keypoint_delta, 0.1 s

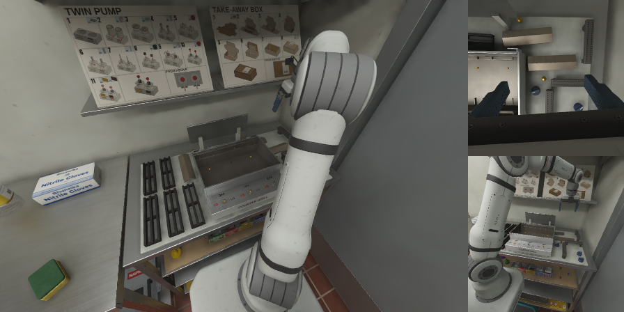R 226 326 670, -12 95 29, 88 -3 47, 110. Base. Camera 1542, 0 68 73, 100 0 0

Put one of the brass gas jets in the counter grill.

R494499509490492518503505490 B500500500
